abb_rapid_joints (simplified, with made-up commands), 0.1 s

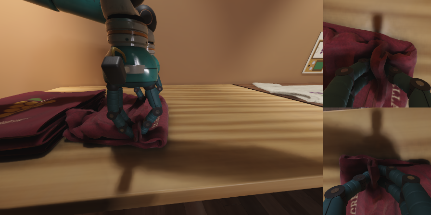R joints 134 19 -99 98 -74 63 172, 359 126 31, -1 2 -100, -33 94 2, 4, tips 0 -16 146, 12 5 147, -12 4 147. L joints 111 61 -86 95 -84 79 -13, 542 174 34, 0 1 -100, 34 -94 -1, 4, tips 0 17 146, 12 -4 147, -12 -4 147. Torso joints 391. Base. Head 15 22. Camera 186 24 154, 90 24 -37, 26 -97 0
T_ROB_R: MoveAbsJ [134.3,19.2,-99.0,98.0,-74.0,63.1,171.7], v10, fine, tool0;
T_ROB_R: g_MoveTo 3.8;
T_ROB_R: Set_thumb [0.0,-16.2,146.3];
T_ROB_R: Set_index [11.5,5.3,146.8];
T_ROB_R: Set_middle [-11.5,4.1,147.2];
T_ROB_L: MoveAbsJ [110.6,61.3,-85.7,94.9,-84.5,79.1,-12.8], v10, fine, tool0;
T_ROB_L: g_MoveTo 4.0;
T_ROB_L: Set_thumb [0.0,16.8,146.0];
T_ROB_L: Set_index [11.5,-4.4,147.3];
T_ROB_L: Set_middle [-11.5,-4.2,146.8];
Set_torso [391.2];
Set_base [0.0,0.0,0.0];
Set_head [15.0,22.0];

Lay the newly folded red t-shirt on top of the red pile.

T_ROB_R: MoveAbsJ [134.5,19.4,-98.8,98.1,-73.7,63.3,171.6], v10, fine, tool0;
T_ROB_R: g_MoveTo 0.0;
T_ROB_R: Set_thumb [0.0,14.2,129.7];
T_ROB_R: Set_index [11.5,-15.7,134.9];
T_ROB_R: Set_middle [-11.5,-18.8,134.5];
T_ROB_L: MoveAbsJ [110.8,61.3,-85.7,94.8,-84.3,79.3,-12.9], v20, fine, tool0;
T_ROB_L: g_MoveTo 0.0;
T_ROB_L: Set_thumb [0.0,-13.1,130.4];
T_ROB_L: Set_index [11.5,18.4,134.4];
T_ROB_L: Set_middle [-11.5,16.8,134.6];
Set_base [0.0,0.1,0.0];
